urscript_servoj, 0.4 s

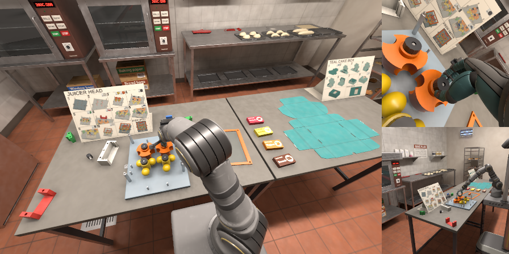R joints -43 26 -21 113 11 7 4, 501 189 92, -1 1 -100, 98 22 -1, 24, tips 12 21 104, 18 58 105, 3 57 105. Torso joints 591. Base. Head -12 47. Camera 18 143 713, 67 -14 -73, -20 -98 0
servoj([-0.7467, 0.4546, -0.3712, 1.9679, 0.1857, 0.1236, 0.0685])
rq_move(180)
set_thumb([0.012, 0.021, 0.104])
set_index([0.018, 0.058, 0.105])
set_middle([0.003, 0.057, 0.105])
set_torso([0.591])
set_base([0.000, 0.000, 0.0000])
set_head([-0.2016, 0.8194])

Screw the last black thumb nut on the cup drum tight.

servoj([-1.3602, 0.8555, -1.0000, 1.7319, 0.1390, 0.6225, 1.1456])
rq_move(228)
set_thumb([0.016, 0.033, 0.101])
set_index([0.017, 0.047, 0.103])
set_middle([0.003, 0.053, 0.104])
set_torso([0.590])
set_base([0.000, 0.000, 0.0001])
